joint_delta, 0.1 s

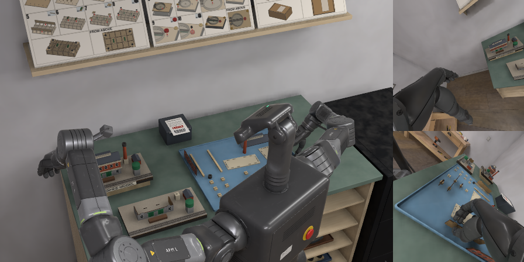R joints 41 72 -61 37 135 -86 -118, 323 -614 39, 2 7 -100, 36 93 7, 14, tips 15 32 124, 24 61 125, 7 61 125, -10 40 66, -22 39 60. L joints 5 119 25 101 112 -76 23, 381 393 502, 0 0 -100, -100 0 0, 96, tips 15 12 123, 21 -106 124, 4 -106 125, -13 -107 122, -28 -104 102. Torso joints 394. Base. Camera -587 888 1454, 56 -57 -60, -71 -71 1

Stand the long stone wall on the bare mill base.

R500495501493498499496499t500500500i500501500m500500500r500500500l500500499 B500500500
